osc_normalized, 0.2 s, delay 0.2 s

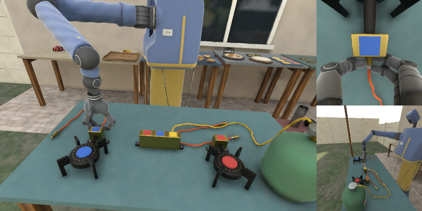R 687 -412 40, -2 0 -100, -14 -99 0, 9, tips 0 -17 157, 15 15 160, -15 14 159. Base. Camera 1338 -171 575, -86 6 -51, 4 100 4

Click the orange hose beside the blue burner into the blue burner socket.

[0.026, -0.002, -0.001, 0.000, 0.000, 0.000, 1.00, 0.000, 0.000, 0.000, 0.000, 0.000, 0.000, 0.000, 0.000, 0.000, -0.001, 0.000, -0.001]
